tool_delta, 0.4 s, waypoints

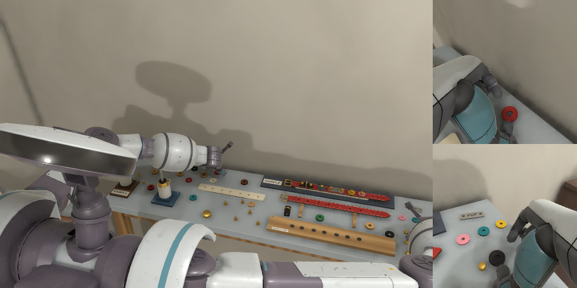R 655 1093 951, -16 90 41, 92 -1 38, 29, tips 24 24 133, 25 92 136, 9 54 93. L -77 1090 1377, 31 91 29, 68 -1 -73, 29, tips 24 -24 133, 24 -93 135, 9 -54 93. Camera 1934, -4 57 82, 100 7 0

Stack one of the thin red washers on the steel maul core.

R500500499500500500500t500499501m500500500 L501500503500500500499t500498500i500502500m500500500
